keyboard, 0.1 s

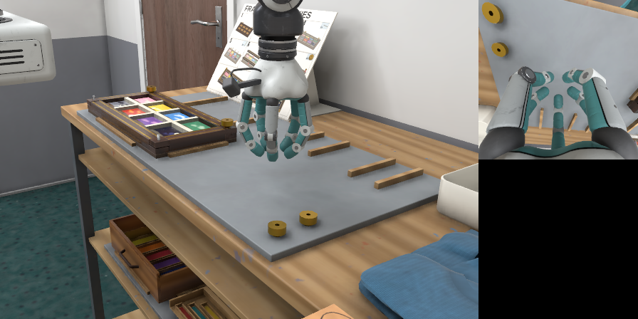R 58 278 787, 0 100 1, 19 -1 98, 34, tips 0 -25 147, 24 -7 146, 15 20 147, -14 20 146, -24 -8 147. Base. Camera 369, 0 36 93, 100 0 0

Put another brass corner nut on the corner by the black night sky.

> d6 s18 q8 x1
